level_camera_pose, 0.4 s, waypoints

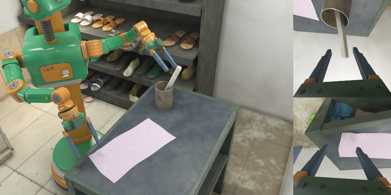R -258 818 736, 36 87 -35, 74 -3 67, 80. L 78 679 1080, 56 56 -61, 59 24 77, 60. Camera 877, -3 62 79, 100 4 0
R436705434536587465574497567080 L519670520556556439559524577060

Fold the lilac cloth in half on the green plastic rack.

L516668523556556440559524577060
